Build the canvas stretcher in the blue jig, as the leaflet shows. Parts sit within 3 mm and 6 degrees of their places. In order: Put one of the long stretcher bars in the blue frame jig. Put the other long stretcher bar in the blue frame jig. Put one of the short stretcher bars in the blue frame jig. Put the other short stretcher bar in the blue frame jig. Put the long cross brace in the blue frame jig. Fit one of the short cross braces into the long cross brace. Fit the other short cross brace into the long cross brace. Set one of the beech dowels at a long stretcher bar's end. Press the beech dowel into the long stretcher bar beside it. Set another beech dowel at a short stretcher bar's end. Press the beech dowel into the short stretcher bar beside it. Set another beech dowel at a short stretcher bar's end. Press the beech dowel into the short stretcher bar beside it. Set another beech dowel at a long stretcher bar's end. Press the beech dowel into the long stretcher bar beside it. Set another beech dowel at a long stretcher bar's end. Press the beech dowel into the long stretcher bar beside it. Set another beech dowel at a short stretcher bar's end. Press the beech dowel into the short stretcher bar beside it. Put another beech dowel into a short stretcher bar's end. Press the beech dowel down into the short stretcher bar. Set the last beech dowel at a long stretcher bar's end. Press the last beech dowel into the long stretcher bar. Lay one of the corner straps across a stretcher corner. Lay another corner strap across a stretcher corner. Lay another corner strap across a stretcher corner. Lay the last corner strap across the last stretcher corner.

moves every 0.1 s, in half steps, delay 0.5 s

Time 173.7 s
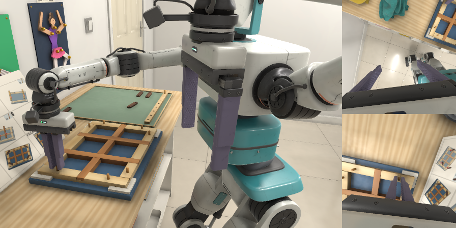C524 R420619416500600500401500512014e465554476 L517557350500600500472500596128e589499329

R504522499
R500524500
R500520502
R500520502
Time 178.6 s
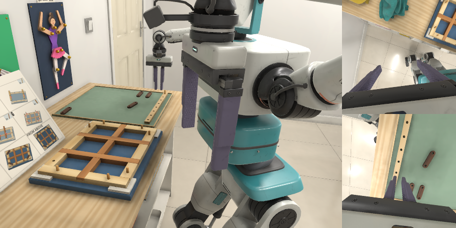C524 R490614587500600499401500512019e563536575 L517557350500600500472500596128e589499328

R500506502
hold
R500500500
hold
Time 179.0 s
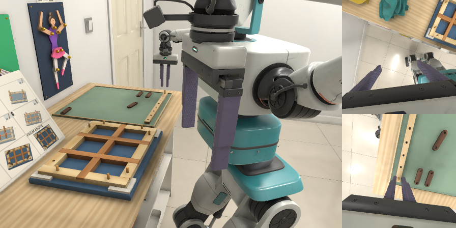C524 R496617604500600499401500512019e565538575 L517557350500600500472500596128e589499328

hold
hold
R500508500
R498518500
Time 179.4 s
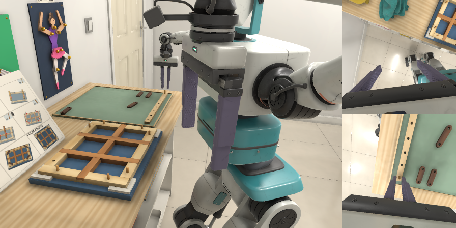C524 R497619605500600500401500512019e564538575 L517557350500600500472500596128e589499329

R498524500
R500526500
R500518500
R500510502
hold
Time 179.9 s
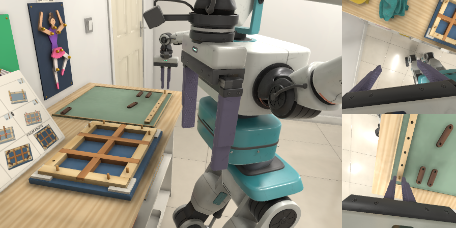C524 R497620605500600500401500512019e564538575 L517557350500600500472500596128e589499329

R500502500
R500502498500500500481
hold
R500500500
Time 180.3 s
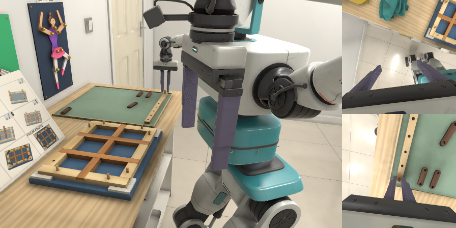C524 R497625605500600500401500512019e563539575 L517557350500600500472500596128e589499329

hold
hold
hold
hold
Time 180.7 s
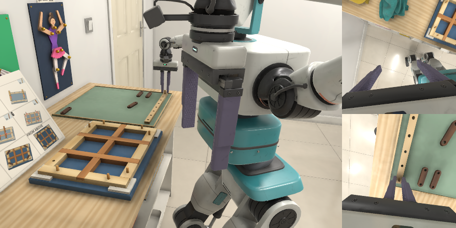C524 R497625605500600500401500512019e563539575 L517557350500600500472500596128e589499329

hold
R500480500e504502499
R498460498e507496497
R492440485e509488495
R484432465e503480496
R470444438e496484499
R459466416e485490504
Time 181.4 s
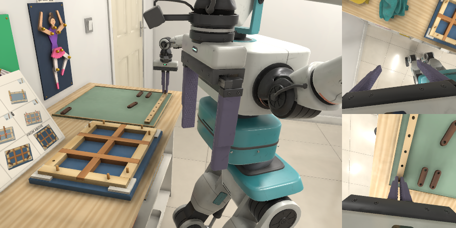C524 R497625605500600500401500512007e563539575 L517557350500600500472500596128e589499329

R453486405e474498508
R453496403e472502510
R453500403e462504512
R451500403e449506514
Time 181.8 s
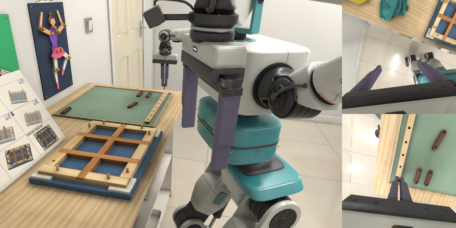C524 R495613602500600500401500512007e565537575 L517557350500600500472500596128e589499329

R452500401e441510514
R452502401
R451502403
R453500403
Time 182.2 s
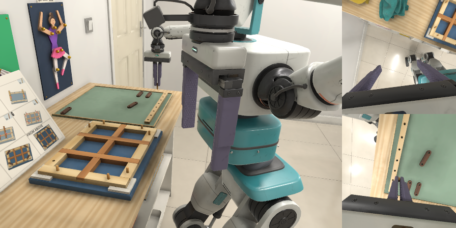C524 R485609582500600500401500512007e560536576 L517557350500600500472500596128e589499329

R453500403
R451500403
R452500401
R454500401
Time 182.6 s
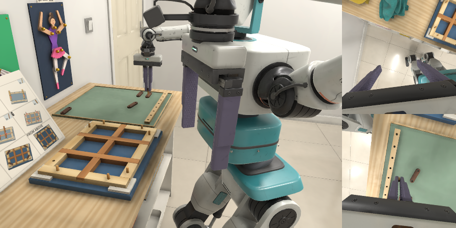C524 R475609560500600500401500512007e547537579 L517557350500600500472500596128e589499328

R453500403
R451500403
R451500403
R451500403
